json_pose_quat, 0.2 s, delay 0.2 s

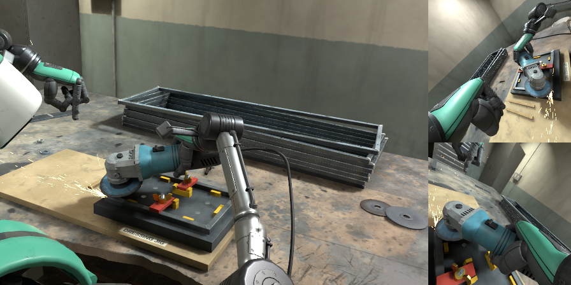R 653 34 116, 8 31 -95, 54 78 31, 21, tips 23 29 122, 20 71 124, 5 58 121, -12 64 120, -26 69 109. L 560 278 205, 19 -14 -97, -79 56 -24, 0, tips 21 -44 80, 18 -45 124, 6 -44 74, -10 -40 66, -23 -38 60. Base. Camera 6 -509 500, 77 53 -35, 59 -80 7
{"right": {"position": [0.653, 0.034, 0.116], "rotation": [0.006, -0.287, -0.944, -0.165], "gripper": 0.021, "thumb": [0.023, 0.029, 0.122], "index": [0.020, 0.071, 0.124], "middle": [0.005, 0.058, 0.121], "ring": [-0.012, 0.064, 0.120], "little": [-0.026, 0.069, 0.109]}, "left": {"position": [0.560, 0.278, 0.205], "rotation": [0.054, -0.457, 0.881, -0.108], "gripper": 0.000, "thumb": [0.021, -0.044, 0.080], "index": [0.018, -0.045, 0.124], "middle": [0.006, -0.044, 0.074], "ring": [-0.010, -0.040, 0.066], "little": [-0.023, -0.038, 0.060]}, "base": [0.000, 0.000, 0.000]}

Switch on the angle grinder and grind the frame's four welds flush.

{"right": {"position": [0.657, 0.032, 0.120], "rotation": [0.006, -0.286, -0.943, -0.168], "gripper": 0.006, "thumb": [0.023, 0.062, 0.107], "index": [0.020, 0.050, 0.118], "middle": [0.004, 0.057, 0.121], "little": [-0.026, 0.068, 0.109]}, "left": {"position": [0.559, 0.278, 0.206], "index": [0.017, -0.047, 0.124], "ring": [-0.010, -0.040, 0.067]}}
